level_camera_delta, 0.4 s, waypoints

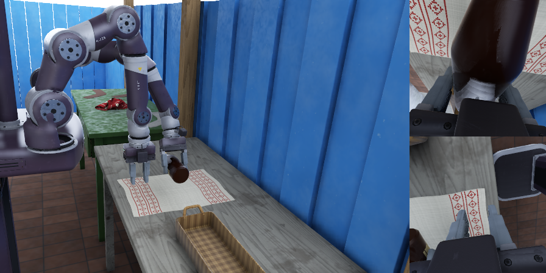R -184 503 993, 1 100 1, -91 1 -41, 33. L -76 537 1155, 18 89 -43, 92 1 40, 68. Base. Camera 653, 2 32 95, 100 -7 0

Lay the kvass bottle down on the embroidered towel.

R500500501500499500500 L497532504500500500490 B500500500
